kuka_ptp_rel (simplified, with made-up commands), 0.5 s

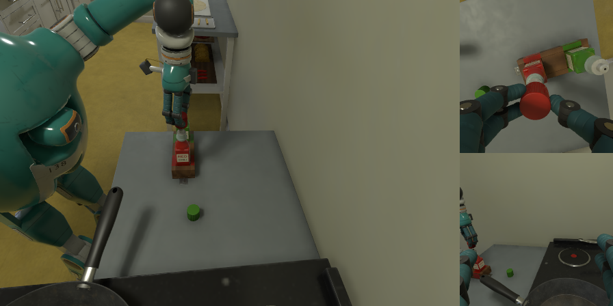R joints 17 57 75 120 -62 80 -100, 353 -412 350, 77 64 -7, 64 -77 -6, 126, tips 0 -75 146, 12 74 147, -12 74 147. L joints 141 62 -93 105 -59 86 161, 441 101 203, 0 0 -100, -2 100 0, 23, tips 0 21 145, 12 -19 146, -12 -19 147. Torso joints 418. Base. Camera 654 -358 594, -12 69 -72, 96 26 9

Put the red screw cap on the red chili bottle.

L: PTP_REL {A1 -0.94, A2 -0.19, A3 -0.37, A4 0.99, A5 -0.96, A6 -1.31, A7 0.64}
L: GRIP(8.1)
